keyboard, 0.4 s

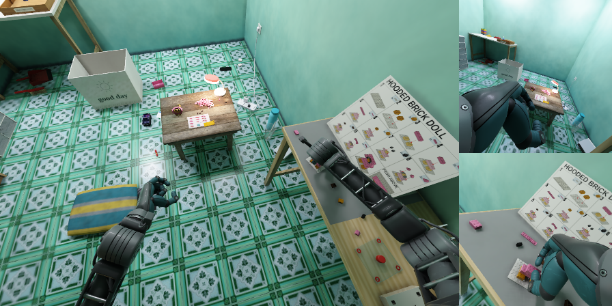R 390 721 377, 1 100 1, 87 -2 49, 3, tips 17 34 106, 18 60 108, 7 43 74, -10 40 66. L -186 593 206, 59 67 45, 62 -1 -79, 13, tips 18 -27 107, 17 -67 107, 6 -44 74, -10 -40 66. Base. Head -13 60. Camera 1515, 0 87 50, 100 0 0

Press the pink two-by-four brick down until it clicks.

R> f7 s1 k1 q1 x2 thumb 1 1 -1 index 1 -1 -1 L> x1
